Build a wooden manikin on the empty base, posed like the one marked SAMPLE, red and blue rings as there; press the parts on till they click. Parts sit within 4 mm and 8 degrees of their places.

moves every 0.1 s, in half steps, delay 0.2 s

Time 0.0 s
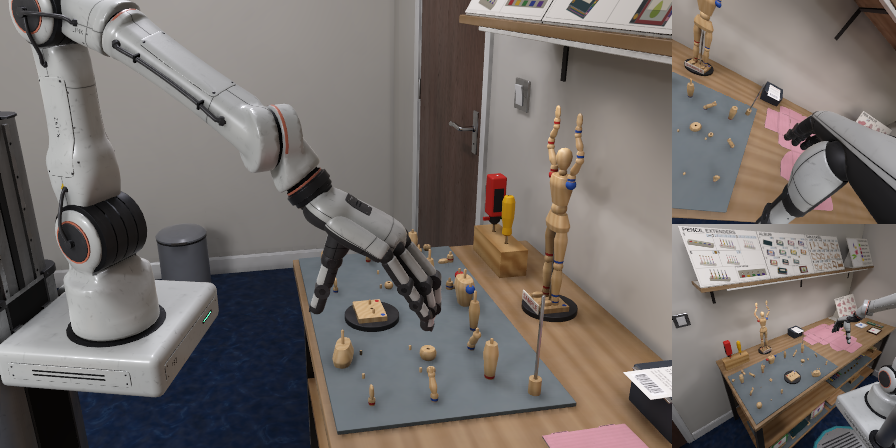C521 R510613461500600500599500485136t521485675i530648677m506649678r482650673l460647646e392507505

hold
R500502500
R500512500e500514500
R498526500e498528500
R498538500e500538500
R500546500e502540498
R500550500e504542498
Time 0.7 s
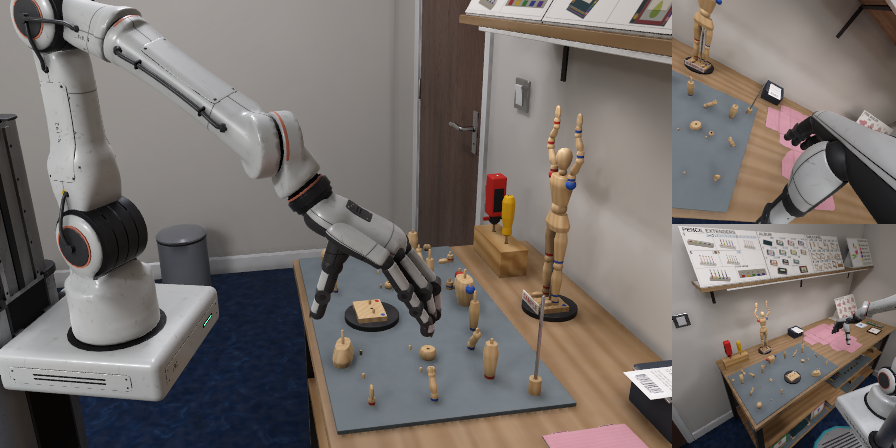C521 R510617461499600500599501485136t521485675i530648677m506649678r482650673l460647646e393510505

R498546500e502542500
R498540500e500540500
R498538500e500540500
R498538500e500540500
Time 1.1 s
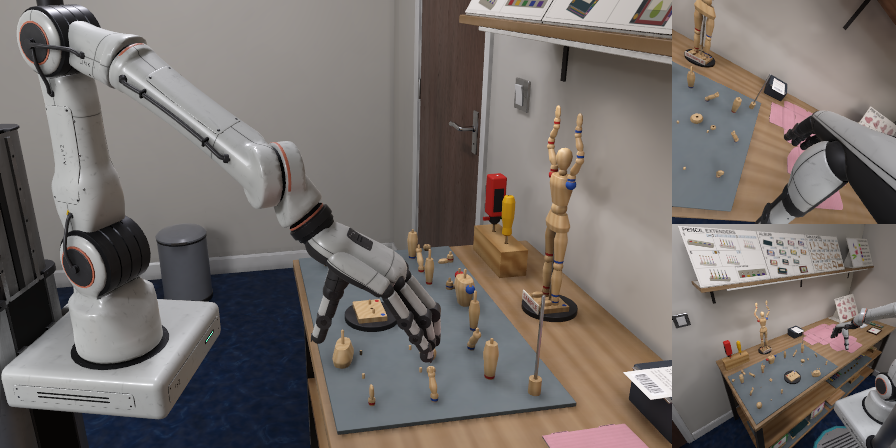C521 R510628461499600500599501485136t521485675i530648677m506649678r482650673l460647646e393519504

R500536500e498540500
R500538498e500540500
R498538500e500540500
R498540500e500540500
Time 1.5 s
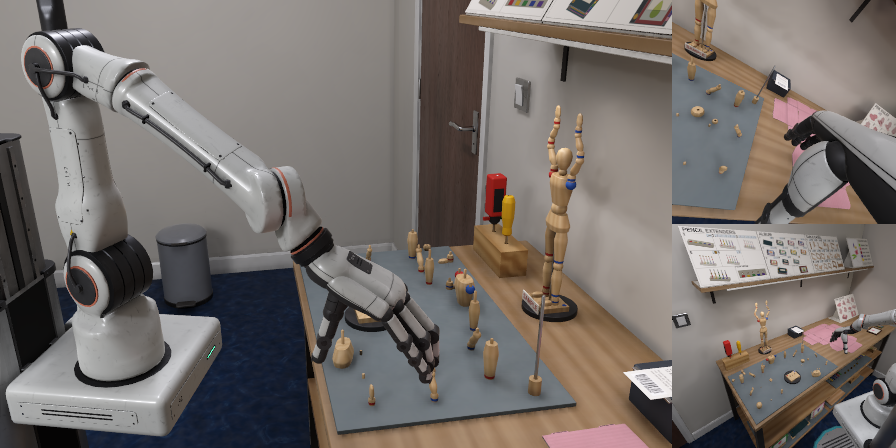C521 R510636461499600500599501485136t521485675i530648677m506649678r482650673l460647646e393528504

R500536500e498540500
R500540500e500542500
R498536500e498542502
R498526500e494540504
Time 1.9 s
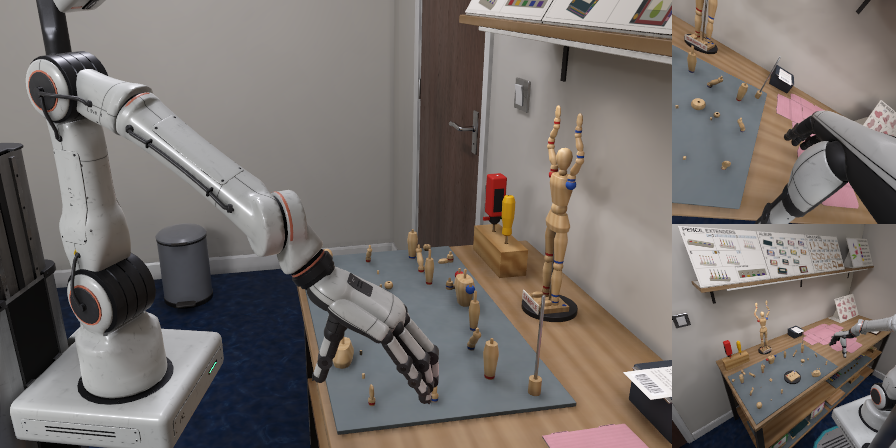C521 R510645461499600500599501485136t521485675i530648677m506649678r482650673l460647646e393537504

R500512498e496524502
hold
R500498500
hold
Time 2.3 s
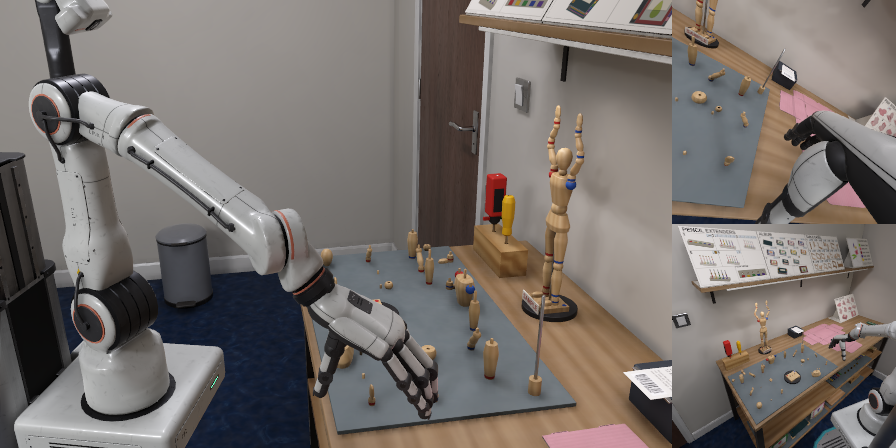C521 R509651461500600500599500485136t521485675i530648677m506649678r482650673l460647646e392545505

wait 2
Ri499500500m500497500
Ri497500500m500473498r500485502l500497502
Ri494500500m501438479r501441491l502469509
Ri493500499m502426446r502418458l509424494
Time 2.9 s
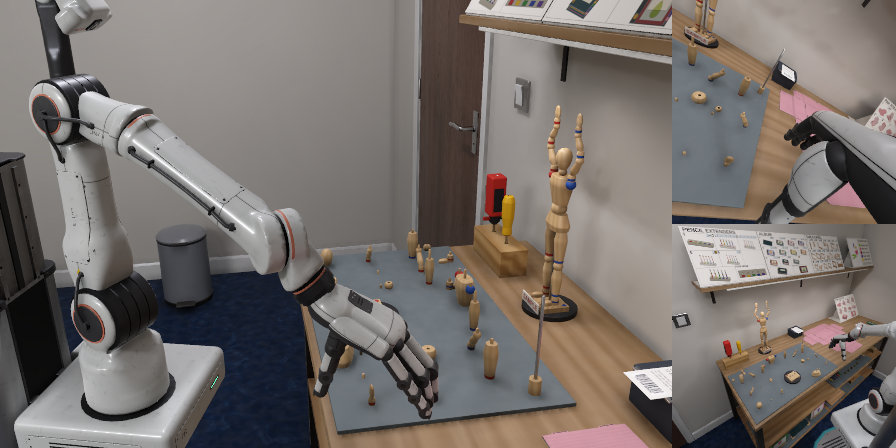C521 R510651461500600500599500485136t521485675i530648677m506648678r482650673l460647646e392545505

Rm503449441r503434425l510416453
Rm502480461r502473443l505453435
Rm501496486r501495475l502490452
Rm500499491l500501485
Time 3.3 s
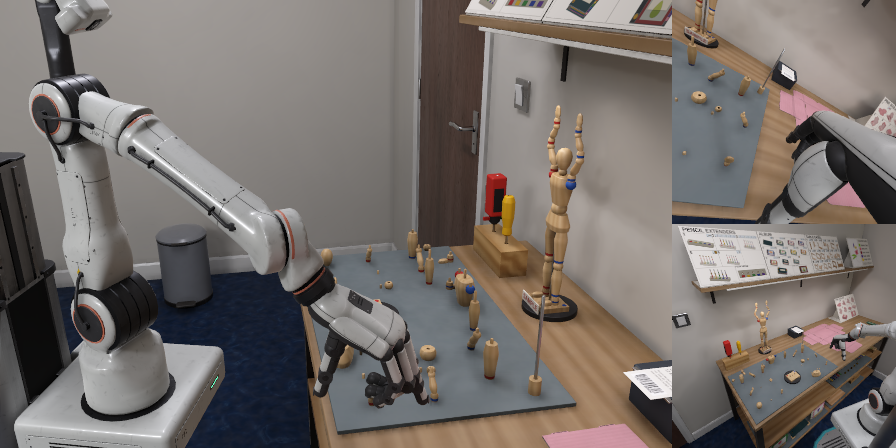C521 R510651461500600500599500484099t521484675i522644678m508566626r484561626l468565634e392545505

Ri500501500r501500493l501500494
R500498506t500506501i500496500
R504494516500498500500t500511501i500490500r500501495
R510490532500496500500t500513501i500488500
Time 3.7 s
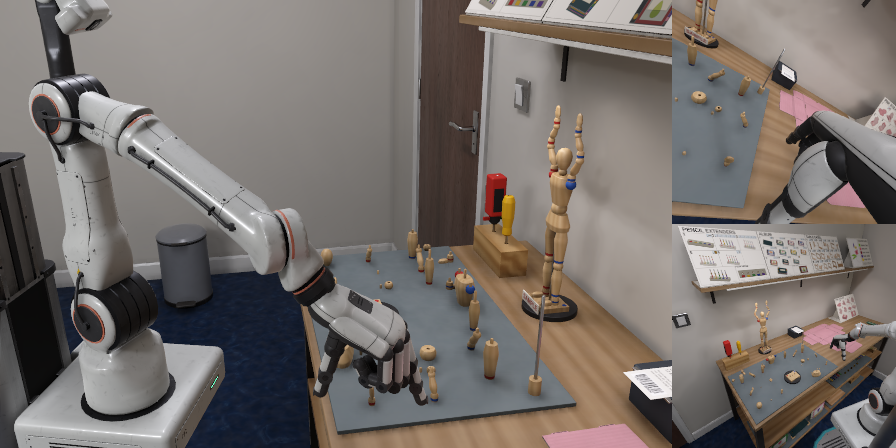C521 R510651461500600500599500485097t521484675i522643678m509562607r486556599l470555587e392545505

R516486548500496500500t500513500i500489500
R523486566500496500500t500512500i500488500
R527486582500494500500t500512500i500489500
R531486592502494500500t500512500i500489500
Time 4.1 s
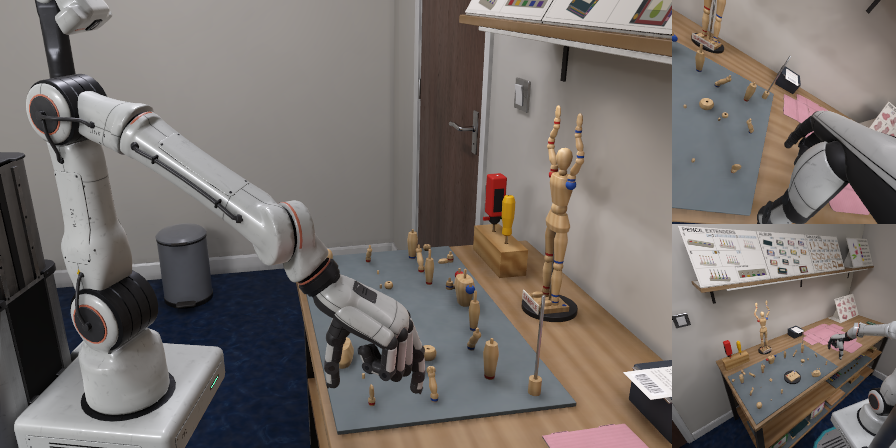C521 R512649468499600500599501487074t522500677i522629678m509562606r486557594l470555585e391545505

R533484596502494498500t500511500i500488500
R533486596502494498500t500510500i500488500
R533486598502492500500t500510500i500488500
R533488598502492500500t500510500i500488500
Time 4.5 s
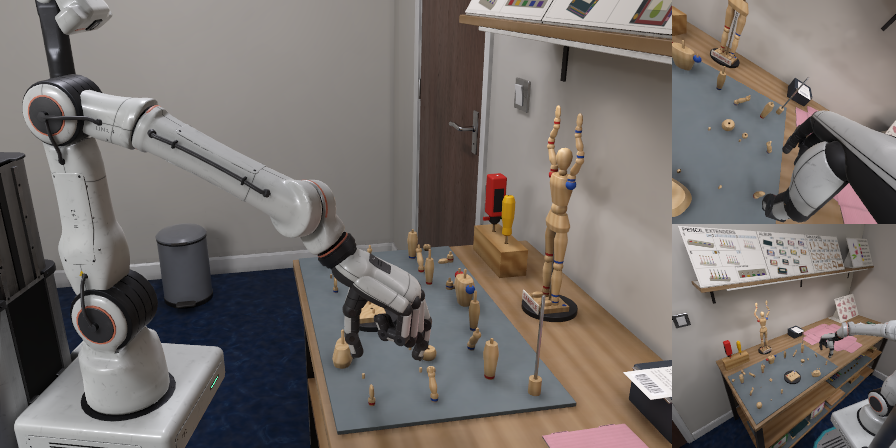C521 R519646487499600499600501491051t522515677i522614678m509562606r486557594l470555585e390545503

R533490596502492498500t500510500i500488500
R533490596502492498500t500510500i500487500
R531490596504492500500t500510500i500492500
R531490598504492500500t500511500i500494500
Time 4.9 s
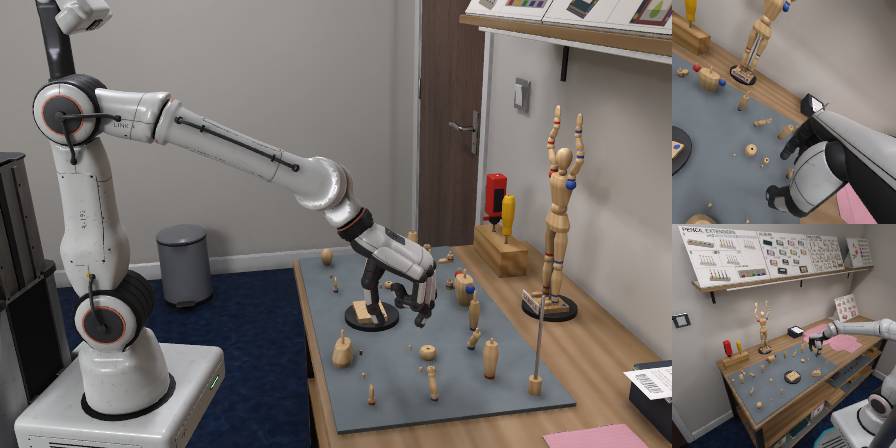C521 R526643509499600499600501496030t522528677i522598678m509561606r486557594l470555585e396545502

R533490598502492498500t500511500i500496500
R533490596502492498500t500503499i500492498m500500499r500500499
R533490594504490500500t501514495i502482494m500500496r500501496l500501497
R533492596504490500500t500502500i500501500m500501500r500501500l500501500
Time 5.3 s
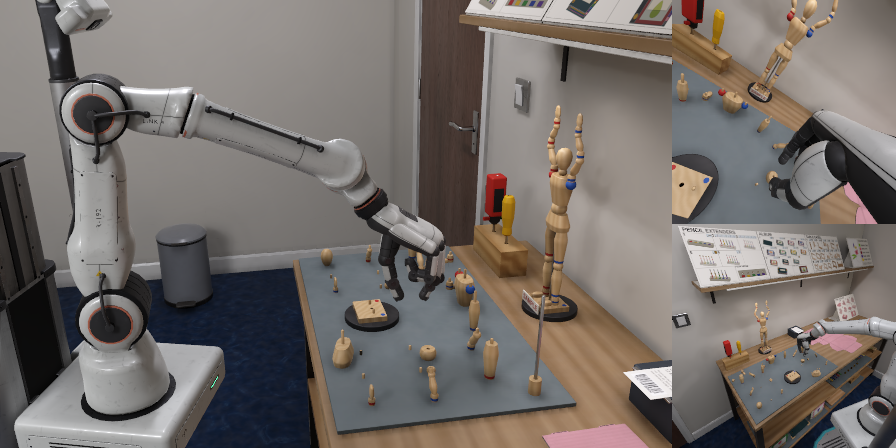C521 R533641530499600499600501502012t522542677i522588679m509561606r486557594l470555585e405545504

R533494596502492498500t500506499i500497499m500500499r500500499l500500499
R531494596502492498500t501513496i502490496m500500496r500500497l500500497
R531494594502490498500t499497502i499507502m500500501r500500501l500499501
R533494596502490498500t499492503r500500503l500500502
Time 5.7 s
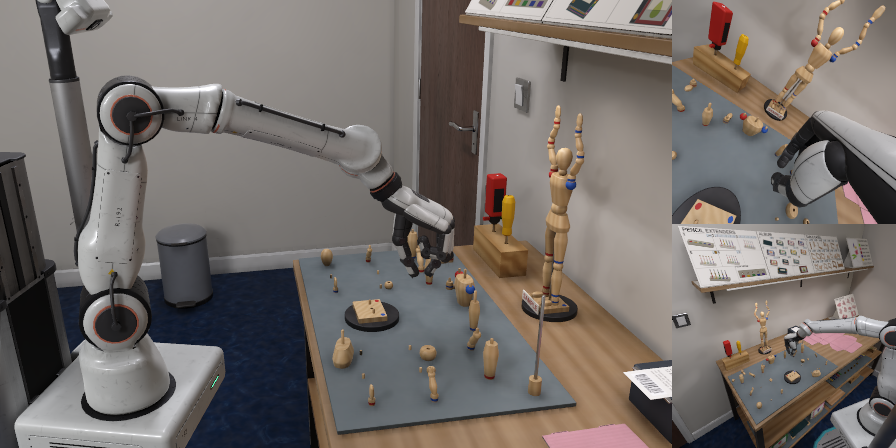C521 R541640552499600499600501508001t522548675i523581676m509562605r486558593l470556584e416547509

R533496594502492498500
R533496596502492500500l501500501
R533498594504492500500
R533500594504492498500
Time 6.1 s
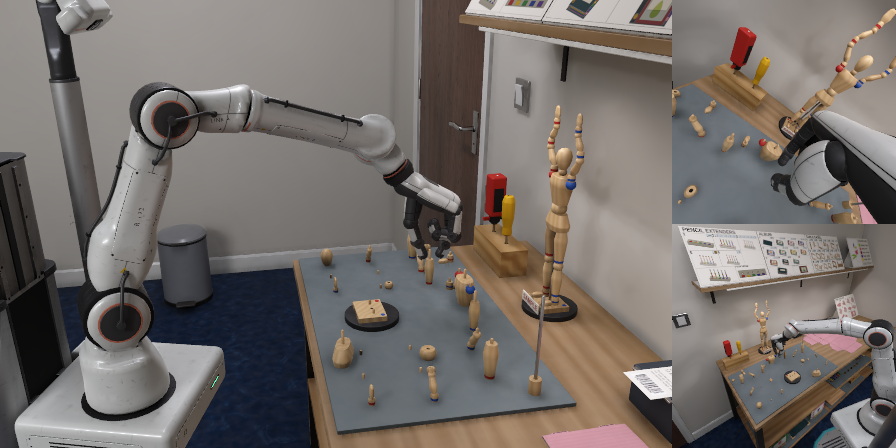C521 R548639574499600499599501515006t521546676i522586678m509562605r486557594l469556584e427551518

R533504594502492498500
R533506596502492498500
R533508594502492498500
R531512592502494498500
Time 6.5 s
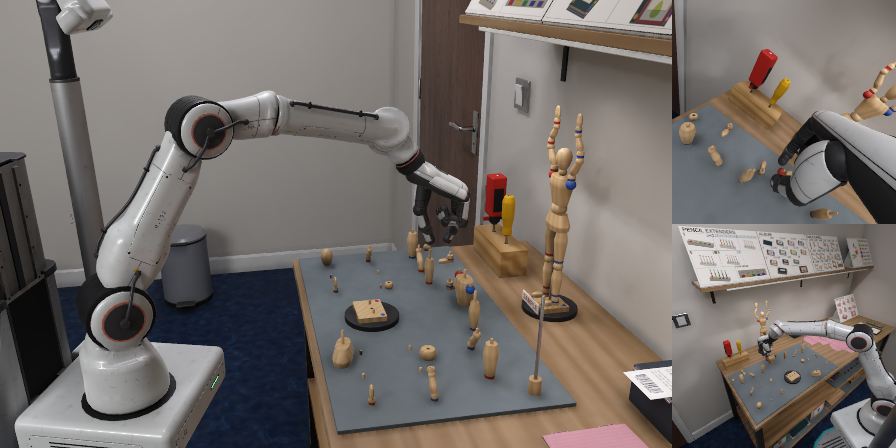C521 R556640595499600499598502521007t521546676i522587678m509562606r486557594l470556585e439559528

R531516592502494498500
R531524586504494496500
R529534580504494496500
R523540566502494498500
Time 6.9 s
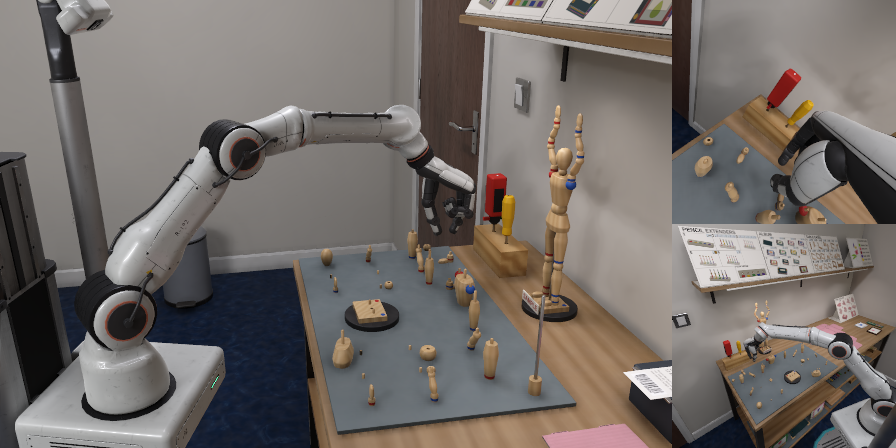C521 R563643616498600499597502526007t521546676i522587678m509562606r486557594l470556585e450574541

R516546548502496498500
R512544528502496498500
R508540514
R504530504
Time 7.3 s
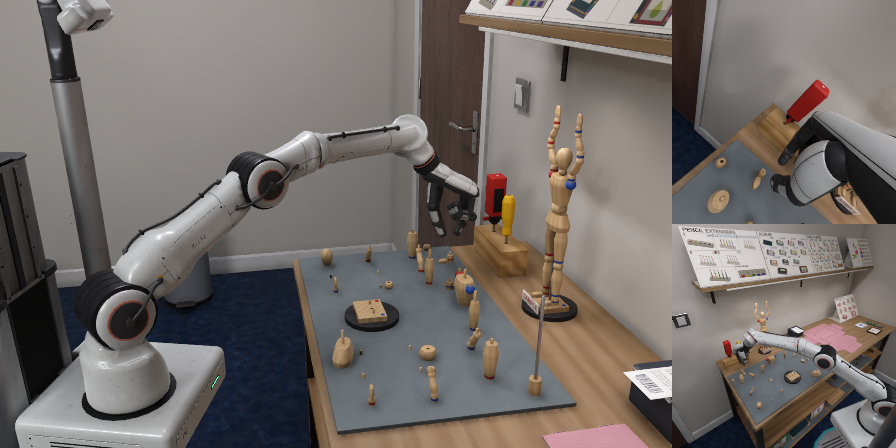C521 R568652631499600499596501529007t521546676i522587678m509562606r486557594l470556585e458592552

R500522500
R498510498
hold
R498498498
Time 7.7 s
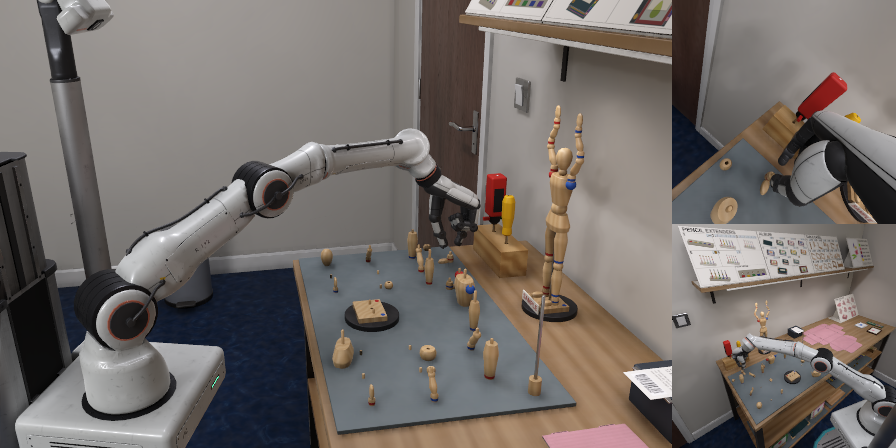C521 R569659634499600499595501531007t521546676i522587678m509562606r486557594l470556585e459595553

hold
hold
hold
hold
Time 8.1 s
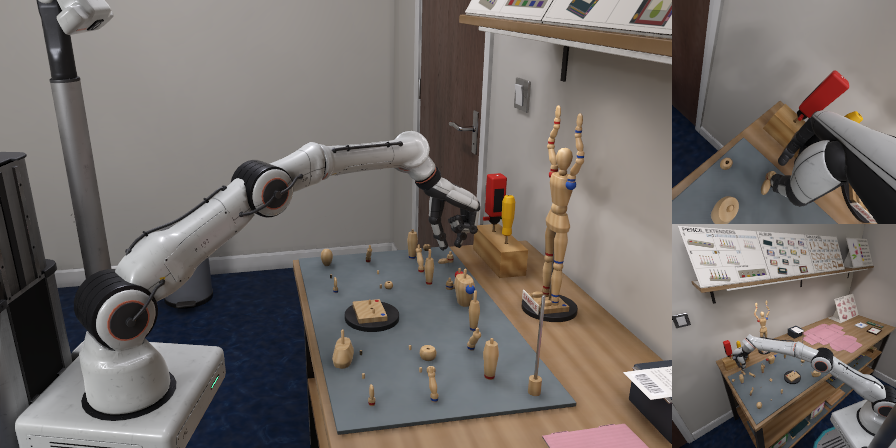C521 R569660634500600500595500531007t521546676i522587678m509562606r486557594l470556585e459595553

R496494496
hold
hold
hold
R498502498
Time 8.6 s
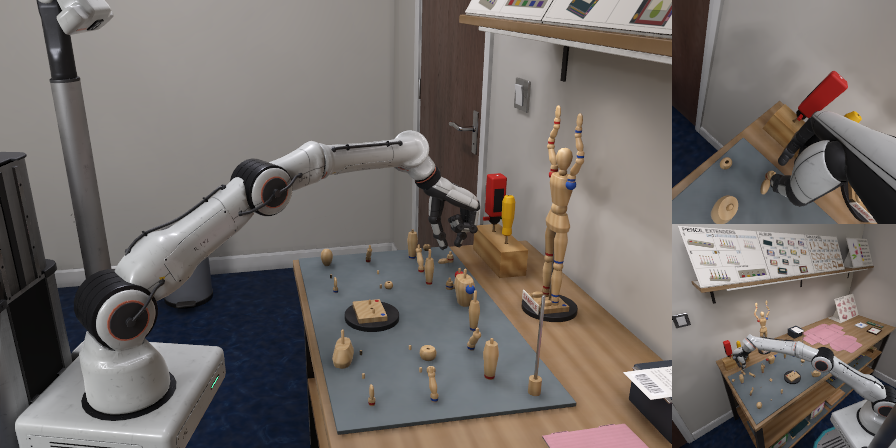C521 R569660633500600500595500531007t521546676i522587678m509562606r486557594l470556585e459594552

R498508498
R498516496
R500518496
R500516498
R498514498
